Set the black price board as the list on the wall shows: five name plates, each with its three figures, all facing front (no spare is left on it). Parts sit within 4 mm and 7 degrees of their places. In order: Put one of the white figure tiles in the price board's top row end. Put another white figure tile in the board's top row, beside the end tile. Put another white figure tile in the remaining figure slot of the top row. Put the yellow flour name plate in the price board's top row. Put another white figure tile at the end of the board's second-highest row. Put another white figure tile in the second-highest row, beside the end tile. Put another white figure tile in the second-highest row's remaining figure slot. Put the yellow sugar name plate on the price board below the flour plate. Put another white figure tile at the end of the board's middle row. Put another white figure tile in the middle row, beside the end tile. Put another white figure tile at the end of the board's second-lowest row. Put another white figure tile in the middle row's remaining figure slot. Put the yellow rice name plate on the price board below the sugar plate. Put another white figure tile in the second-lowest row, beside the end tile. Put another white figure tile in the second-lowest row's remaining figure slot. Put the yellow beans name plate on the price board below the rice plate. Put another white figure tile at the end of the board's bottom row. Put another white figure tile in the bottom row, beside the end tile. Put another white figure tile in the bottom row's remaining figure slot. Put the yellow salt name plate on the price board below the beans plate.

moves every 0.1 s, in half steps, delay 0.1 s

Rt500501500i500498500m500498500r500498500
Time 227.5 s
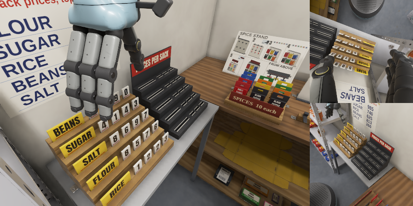C538 R480544326500600500463500407152t500408676i530590678m500590678r470590678e572413291

Rt500491494i500500499m500500499r500500499
Rt500506502i500487504m500487504r500487504
Rt500520507i500487504m500487504r500487504
Rt500520508i500487504m500487504r500487504
Rt500520507i500486503m500486503r500486503
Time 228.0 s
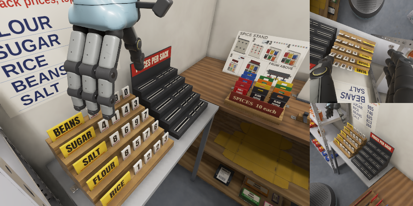C538 R480544326500600500463500407135t500419680i530577682m500577682r470577682e572413291

Rt500521505i500486503m500486503r500486503
Rt500521504i500486502m500486502r500486502
Rt500522503i500489501m500489501r500486501
Rt500523501i500492500m500492500r500486501
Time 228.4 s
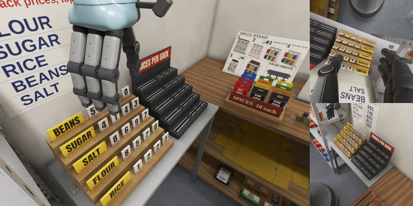C538 R480544326500600500463500407102t500438685i530563684m500563684r470563684e572413291

Rt500524500i500493500m500493500r500486501
Rt500525498i500494499m500494499r500486500
Rt500526496i500494499m500494499r500486499
Rt500526494i500495499m500495499r500486499
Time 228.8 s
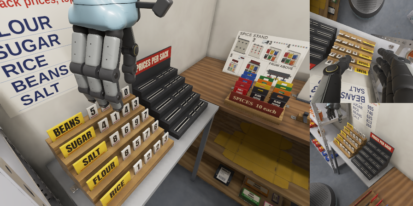C538 R480544326500600500463500407067t500464685i530554684m500554684r470546685e572413291

R500494500t500525493i500495499m500495499r500487499
R500480500t500523492i500495499m500495499r500487498e501482498
R500464500t500518492i500495499m500495499r500487498e500464500
R500456500t500513492i500495499m500495499r500487497e499454502
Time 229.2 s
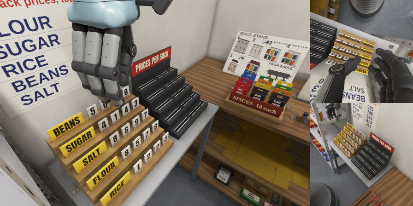C538 R480541326500600500463500407033t500492678i530548683m500548683r470530683e572409291

R500462500t500509492i500496499m500496499r500487497e498456503
R500474500t500508492i500496498m500496498r500487496e499470502
Rt500507492i500496499m500496499r500488496
Rt500506493i500496498m500496498r500488495
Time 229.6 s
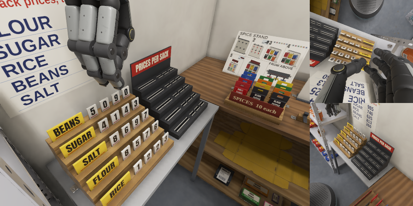C538 R480534326500600500463500407015t500505668i530543681m500543681r470515679e572403291

Rt500504495i500496498m500496498r500488495
Rr500488495
Rt500501498i500497498m500497498r500489494
R499500502499506502500t500500499i500498499m500498499r500489494
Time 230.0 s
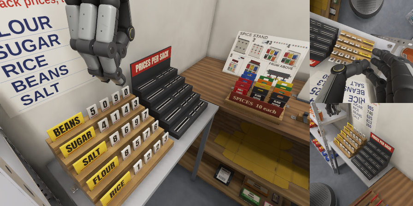C538 R480534326500600500463500407004t500511660i530538679m500538679r470499673e572403291

R496506505498518509500t500500497r500489493
R494514511497530513500t500500498r500489493
R491520515496534515500r500490493
R487526520496534515500t500500498r500491493
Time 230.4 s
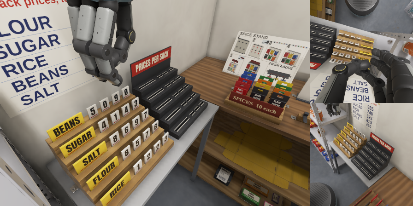C538 R479536327494600499449496414003t500511659i530537678m500537678r470488665e572403292

R483534522495534516500t500501497r500494494
R480536523495534516500t500500501r500496495
R479538524496534515500t500500502r500497496
R479538524498534516500r500498496
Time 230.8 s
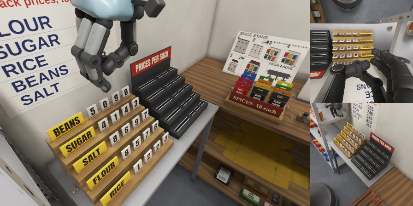C538 R475543332482598499430487430003t500511659i530537678m500537678r470480658e570405295

R479538524498534516500t500500501r500498496
R479538524498534516500r500498496
R480540525498534516500r500498496
R479540524497534518500r500498496
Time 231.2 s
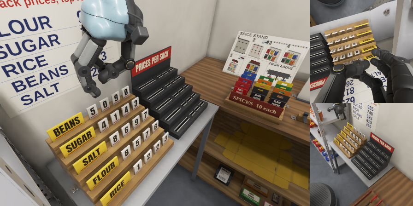C538 R470551337472596502417477450003t500510661i530537678m500537678r470478654e566408299

R480538523497534518500r500499496
R480538525496534515500r500499496
R479538524496534515500r500499496
R477538523498534516500r500499496
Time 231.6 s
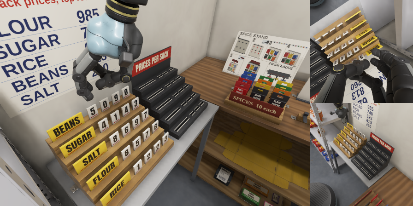C538 R465560343463592508410466473003t500510661i530537678m500537678r470476648e561411303

R480538523498534516500r500499496
R479538521498534516500r500499496
R477540523498534516500r500499496
R477540523498534516500r500499496
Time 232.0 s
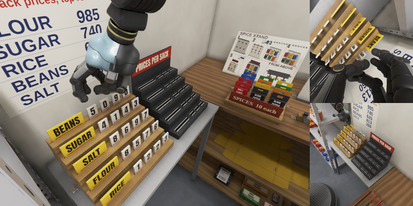C538 R460568348455588516411455497003t500510661i530537678m500537678r470475643e554416306

R479540521496534515500r500499496
R480540520496534515500r500499496
R478540519498534516500r500499496
R480542520498534516500r500500496
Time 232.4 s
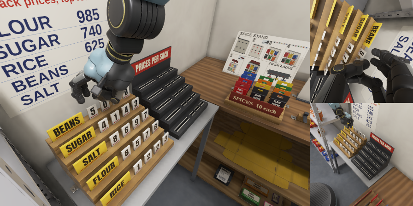C538 R455576353451584525418446520003t500510661i530537678m500537678r470474639e546423310

R480542520498534516500r500500496
R481542515498534516500r500500496
R483536509496534515500r500500496e469536521
R488530506497528513500r500500496e475530519
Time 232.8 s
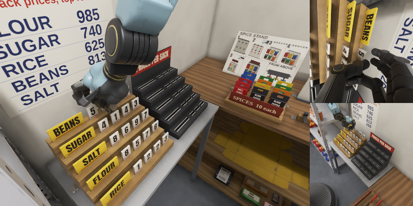C538 R451586357450578537435438543003t500510661i530537678m500537678r470473633e538430314

R494520505500516507500r500500496
R495512504r500500496
Rr500500496
Rr500500496
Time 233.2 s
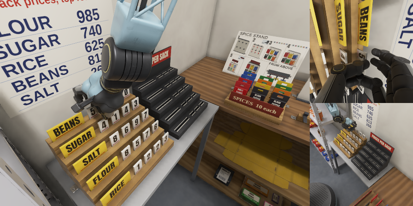C538 R449589358450577540440436548003t500510661i530537678m500537678r470474628e536433315

Rr500500496
Rr500500496
Rr500501496
Rr500501496
Rr500501496
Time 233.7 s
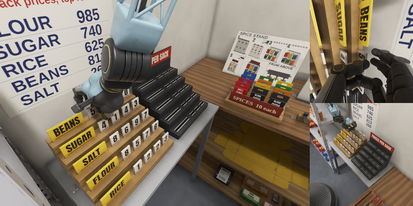C538 R449589358450577540440436548003t500510661i530537678m500537678r470475619e536433315

hold
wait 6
R497512500499498502500t500499501
R493522500
R494526501
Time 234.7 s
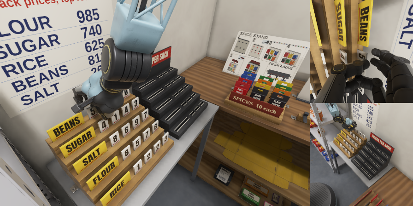C538 R449591358450577540440436548004t500510661i530537678m500537678r470475619e535435318

R496520499
R497516500
R496512505
R498508503
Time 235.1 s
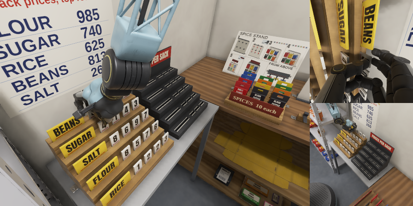C538 R448595358450577540440436547004t500510662i530537678m500537678r470475619e533438320

hold
hold
hold
Ri500496500m500496501
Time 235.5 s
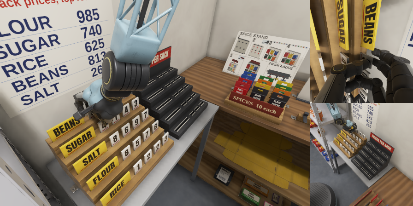C538 R448595358449577540440436547003t500510662i530536678m500536678r470475619e533439320

Rm500497501
Rm500497501
Rm500496500
Rm500495500
Rm500495500
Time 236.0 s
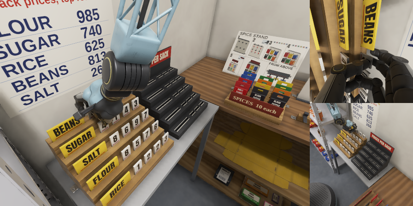C538 R448595358449577540440436547000t500510662i530533678m500532679r470475619e533439320

Rt500500501m500495500
Rt500499502m500495500
Rt500500502m500495500
hold
Rt500500502m500495499
Rt500499502
R500498500t500498502
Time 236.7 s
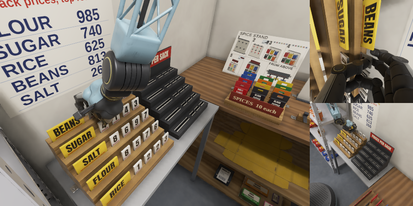C538 R448595358449577540440436547000t500509664i530533678m500530680r470475619e533439320

R500486500
R500468500
R505446496
R515432497
